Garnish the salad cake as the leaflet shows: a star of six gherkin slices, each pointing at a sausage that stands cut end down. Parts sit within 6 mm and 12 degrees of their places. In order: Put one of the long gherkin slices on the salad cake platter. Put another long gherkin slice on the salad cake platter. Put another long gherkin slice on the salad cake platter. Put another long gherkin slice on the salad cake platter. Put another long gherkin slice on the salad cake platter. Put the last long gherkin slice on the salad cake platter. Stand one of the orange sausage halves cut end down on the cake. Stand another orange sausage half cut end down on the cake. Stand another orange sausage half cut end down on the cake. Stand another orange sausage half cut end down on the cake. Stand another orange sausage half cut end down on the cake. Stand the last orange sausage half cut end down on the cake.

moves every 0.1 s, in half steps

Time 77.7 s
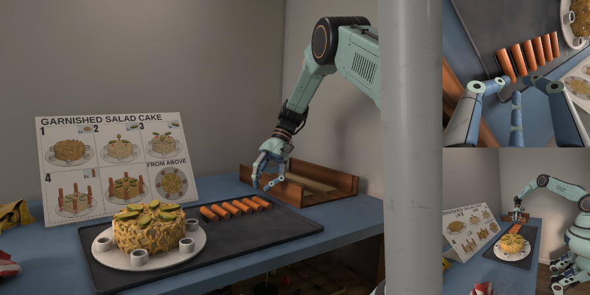C511 R530574486456583465413470540025t500480647i518510646m482510646e564477435

R539498523496546501500
R530500518498524500500
R515500511500510500500
hold
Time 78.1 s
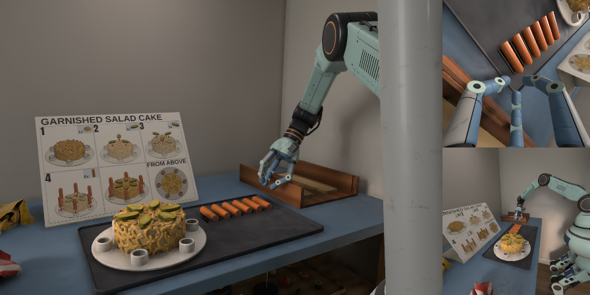C511 R535574490450582473422470555025t500480647i518510646m482510646e569475434

hold
hold
hold
R491500494500498500500
R478500484500494500500
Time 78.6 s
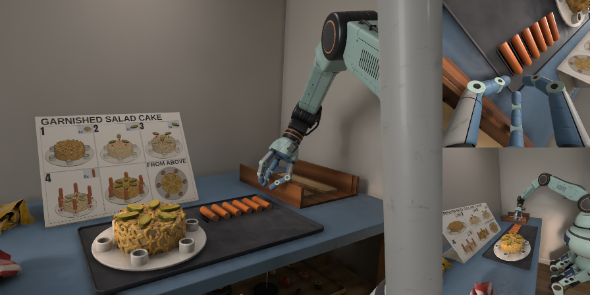C511 R534574489450582472421470554025t500480647i518510646m482510646e569475434

R460502473500478500500
R444502464500458500500
R433502460500442500500
R433502462500432500500
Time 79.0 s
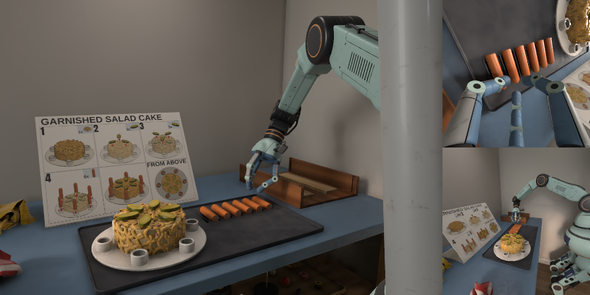C511 R522574481463582457407470524025t500480647i518510646m482510646e560477434

R433502460498426498500
R432502459498424498500
R432504459500424500500
R432502457500424500500
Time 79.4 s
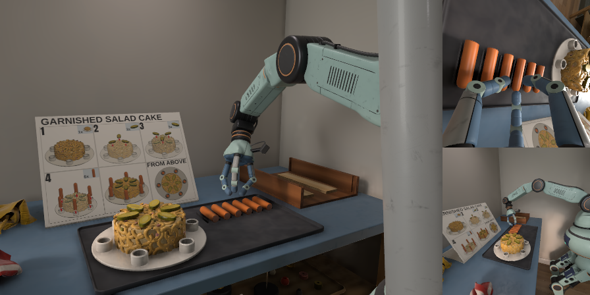C511 R508575471493582444409472469025t500480647i518510646m482510646e545488433

R432502457498426500500
R434502456498428500500
R436504458500438498500
R439502459500452500500
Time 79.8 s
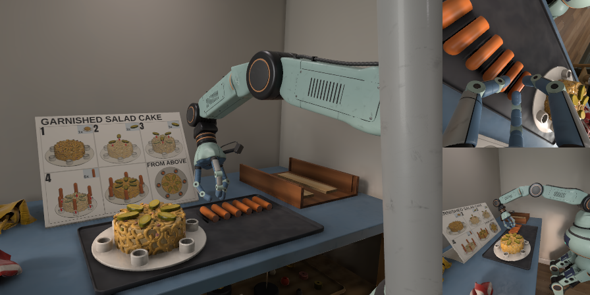C511 R495575462522582447435472429025t500480647i518510646m482510646e528497427

R453502469500472500500
R472500481500488500500
R488500492
hold
